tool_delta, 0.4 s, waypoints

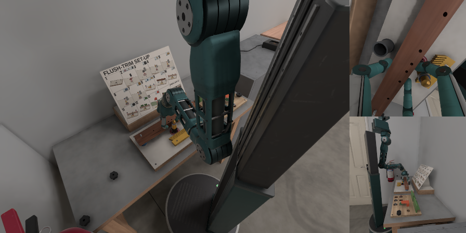R -63 641 565, -1 100 2, 64 2 -77, 49, tips 0 -47 153, 22 13 150, -22 13 149. Base. Camera 709, -3 72 69, 100 5 0

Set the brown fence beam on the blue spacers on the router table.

R500500480500500500519t500493500i513508501m487508501 B500500500
